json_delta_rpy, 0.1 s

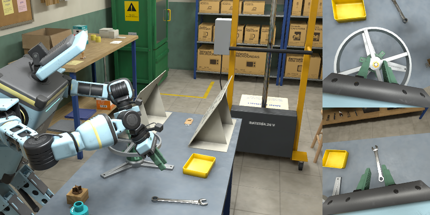R 695 -315 161, 58 0 -82, 0 -100 0, 32. L 544 -42 142, 34 -29 -89, -64 -77 0, 34. Base. Camera 816 -1514 847, -10 93 -36, 99 10 0

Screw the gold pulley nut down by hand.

{"left": {"position": {"x": 0.1, "y": -0.4, "z": -0.6}, "rotation": {"roll": 2.4, "pitch": 2.8, "yaw": 0.0}}}
